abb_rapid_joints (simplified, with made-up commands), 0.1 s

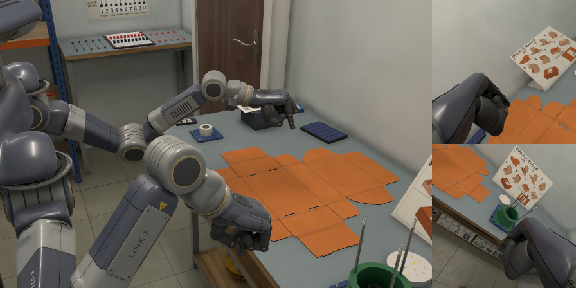R joints 90 78 -46 111 83 -99 12, 379 -404 226, 0 0 -100, 100 0 0, 0, tips 21 44 80, 17 48 125, 6 43 74, -10 40 66, -22 39 60. L joints -2 63 -22 66 23 -54 3, 730 -13 223, 49 -27 -83, -76 33 -56, 0, tips 21 -44 81, 17 -48 125, 6 -43 74, -10 -40 66, -22 -38 60. Torso joints 478. Base. Camera 117 -898 727, 36 81 -47, 91 -40 0
T_ROB_R: MoveAbsJ [89.8,78.0,-45.8,110.5,83.2,-99.4,12.4], v10, fine, tool0;
T_ROB_R: g_MoveTo 0.0;
T_ROB_R: Set_thumb [21.1,44.1,80.2];
T_ROB_R: Set_index [17.5,48.4,124.8];
T_ROB_R: Set_middle [6.2,43.3,74.1];
T_ROB_R: Set_ring [-10.0,39.9,65.8];
T_ROB_R: Set_little [-22.2,38.6,60.0];
T_ROB_L: MoveAbsJ [-1.9,62.8,-21.9,66.3,23.5,-53.6,2.9], v10, fine, tool0;
T_ROB_L: g_MoveTo 0.0;
T_ROB_L: Set_thumb [21.4,-43.8,80.6];
T_ROB_L: Set_index [17.5,-48.4,124.8];
T_ROB_L: Set_middle [6.4,-43.4,74.5];
T_ROB_L: Set_ring [-10.2,-39.9,66.1];
T_ROB_L: Set_little [-22.1,-38.4,59.7];
Set_torso [477.7];
Set_base [0.0,0.0,0.0];

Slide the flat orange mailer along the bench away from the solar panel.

T_ROB_R: MoveAbsJ [89.8,78.0,-45.8,110.6,83.2,-99.4,12.3], v10, fine, tool0;
T_ROB_R: Set_thumb [21.2,44.2,80.3];
T_ROB_R: Set_index [17.0,49.3,124.5];
T_ROB_R: Set_middle [6.4,43.6,74.7];
T_ROB_R: Set_ring [-10.0,39.9,65.7];
T_ROB_R: Set_little [-22.3,38.6,60.4];
T_ROB_L: MoveAbsJ [6.3,66.2,-30.2,60.8,30.2,-51.5,3.6], v400, fine, tool0;
T_ROB_L: Set_thumb [21.7,-43.8,80.6];
T_ROB_L: Set_index [16.9,-49.2,124.5];
T_ROB_L: Set_middle [6.3,-43.2,74.6];
T_ROB_L: Set_ring [-10.3,-39.9,66.0];
T_ROB_L: Set_little [-22.0,-38.4,59.6];
Set_base [-0.1,0.0,0.0];
